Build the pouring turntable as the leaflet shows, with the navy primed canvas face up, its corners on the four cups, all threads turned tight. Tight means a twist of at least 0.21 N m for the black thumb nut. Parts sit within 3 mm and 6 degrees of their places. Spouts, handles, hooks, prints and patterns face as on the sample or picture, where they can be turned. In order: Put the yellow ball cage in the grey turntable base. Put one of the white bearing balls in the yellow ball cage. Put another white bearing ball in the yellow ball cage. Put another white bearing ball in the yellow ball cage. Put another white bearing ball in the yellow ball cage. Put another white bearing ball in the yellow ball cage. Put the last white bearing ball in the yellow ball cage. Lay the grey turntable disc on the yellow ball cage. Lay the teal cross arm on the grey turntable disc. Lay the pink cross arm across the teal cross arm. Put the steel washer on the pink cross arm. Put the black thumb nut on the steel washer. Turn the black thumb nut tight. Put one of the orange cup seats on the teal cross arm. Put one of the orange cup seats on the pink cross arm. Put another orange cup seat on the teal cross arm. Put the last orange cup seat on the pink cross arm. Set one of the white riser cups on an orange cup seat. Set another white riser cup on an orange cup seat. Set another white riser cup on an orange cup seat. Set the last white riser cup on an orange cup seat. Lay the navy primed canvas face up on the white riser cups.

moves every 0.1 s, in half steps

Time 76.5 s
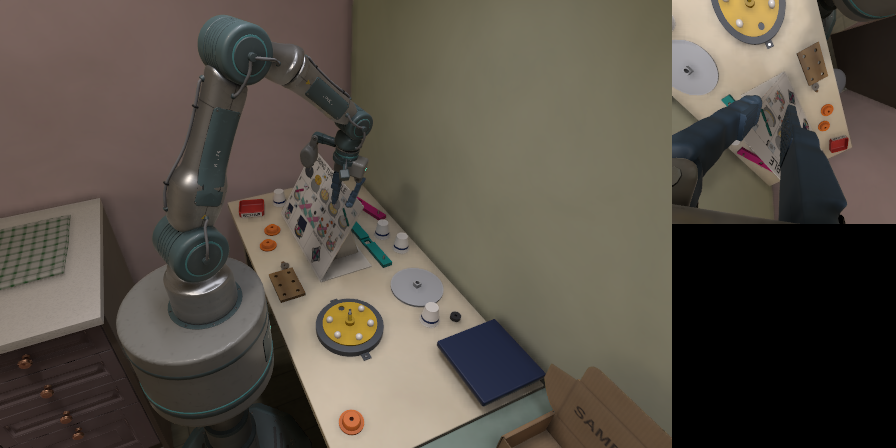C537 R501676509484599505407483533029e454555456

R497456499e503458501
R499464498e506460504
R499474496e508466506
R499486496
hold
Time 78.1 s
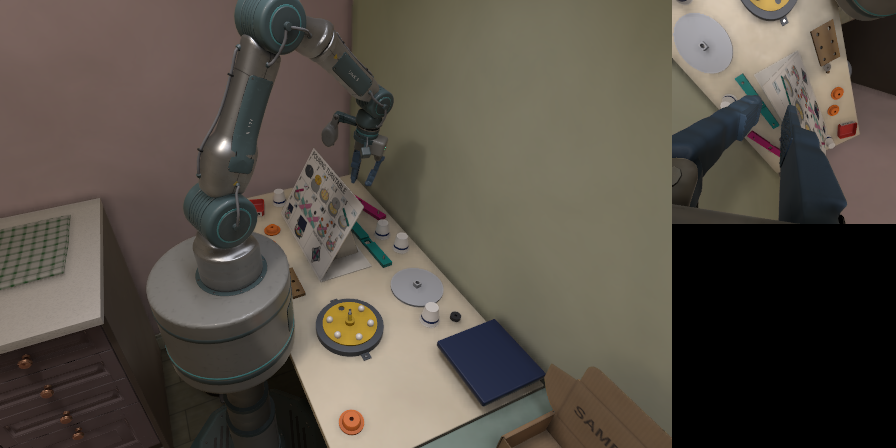C537 R517669528484599505407483533029e471546475

R494496496 B534529500
B523520500
hold
hold
hold
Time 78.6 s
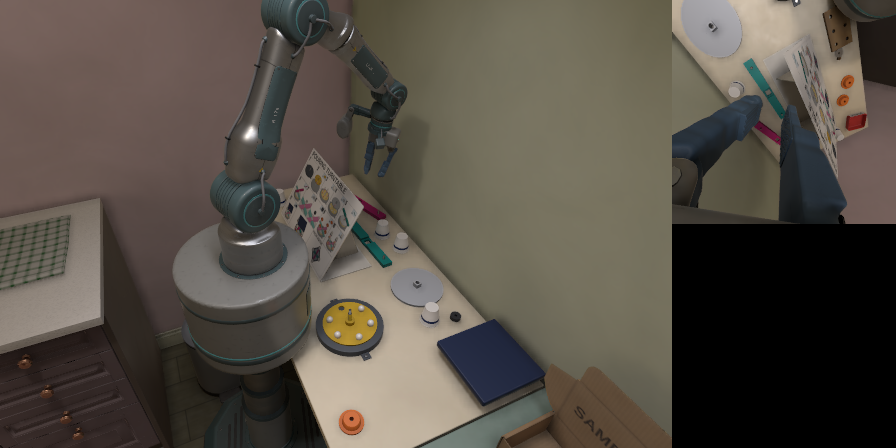C537 R525668538484599505407483533029e478546484

hold
hold
hold
hold
hold
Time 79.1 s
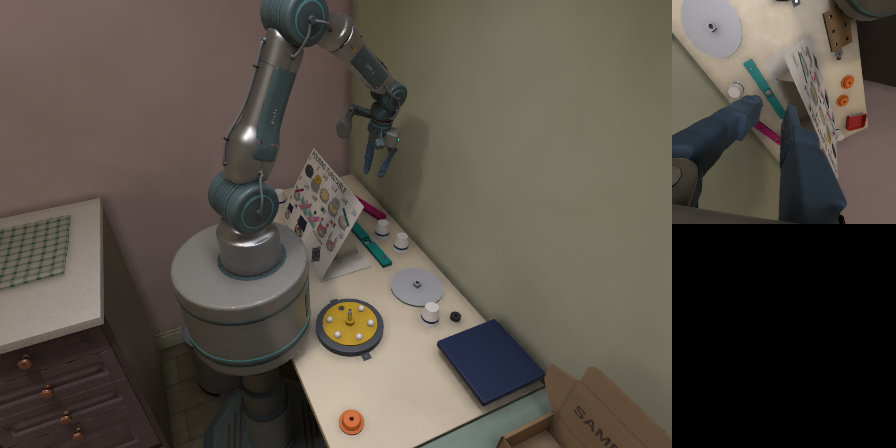C537 R526669538484599505407483533029e479546485

hold
hold
R497480510500508500500
R492468526500520500500
R487478556501530502500
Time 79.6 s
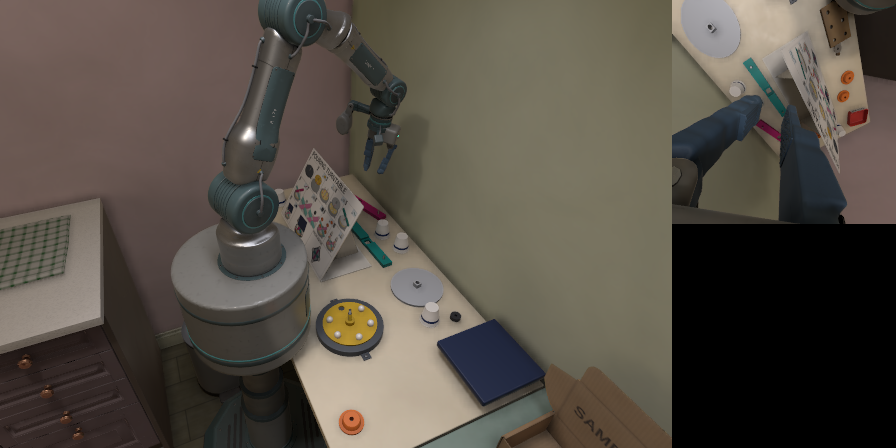C537 R525665540485599506409483538029e478546485

R482504581501536502500
R484524595501538502500
R485532597503538501500
R483534593503540501500
R482534590503540500500
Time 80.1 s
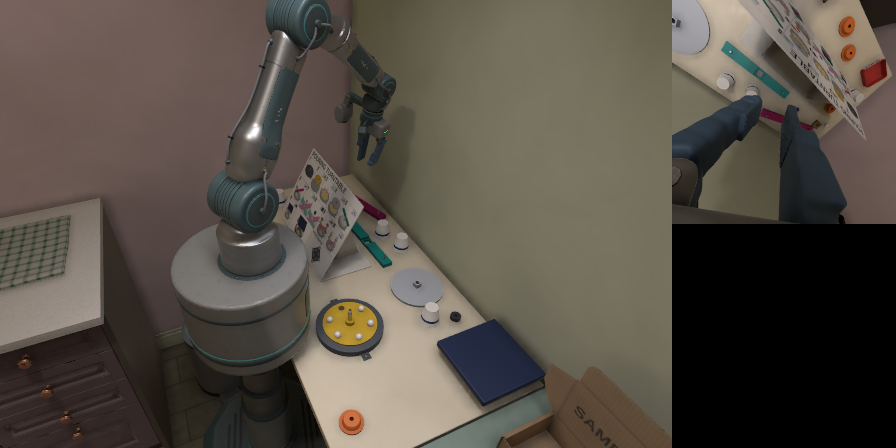C537 R522670561486598510424482563029e481551497

R480534591503540500500
R479536591504540501500
R477536593504540501500
R474534590504540501500
R470534590503538499500
